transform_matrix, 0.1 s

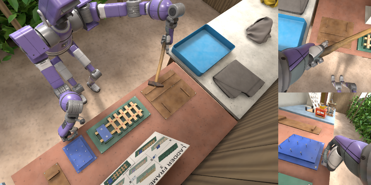R 567 -377 813, 33 -8 -94, -24 -97 0, 0, tips 18 40 106, 20 51 108, 6 44 65, -10 41 58. L 576 331 1015, -47 -55 -69, -67 -29 68, 0, tips 64 -97 78, 22 -39 64, 5 -41 52, -12 -40 46. Base. Camera 896 -287 1770, -23 36 -90, 75 66 8
right matrix: 0.914 -0.242 0.325 0.567 -0.230 -0.970 -0.077 -0.377 0.334 -0.004 -0.942 0.813; gripper: 0.000; thumb: 0.018 0.040 0.106; index: 0.020 0.051 0.108; middle: 0.006 0.044 0.065; ring: -0.010 0.041 0.058
left matrix: 0.579 -0.668 -0.469 0.576 -0.783 -0.294 -0.548 0.331 0.228 0.684 -0.693 1.015; gripper: 0.000; thumb: 0.064 -0.097 0.078; index: 0.022 -0.039 0.064; middle: 0.005 -0.041 0.052; ring: -0.012 -0.040 0.046
base: 0.000 0.000 0.000

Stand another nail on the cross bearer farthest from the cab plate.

right matrix: 0.914 -0.242 0.325 0.567 -0.230 -0.970 -0.077 -0.376 0.334 -0.004 -0.943 0.835; thumb: 0.018 0.043 0.104; index: 0.020 0.048 0.106; middle: 0.006 0.045 0.064
left matrix: 0.576 -0.675 -0.461 0.576 -0.780 -0.284 -0.558 0.332 0.246 0.680 -0.691 1.015; thumb: 0.064 -0.096 0.080; index: 0.022 -0.039 0.058; middle: 0.005 -0.045 0.052; ring: -0.012 -0.042 0.046
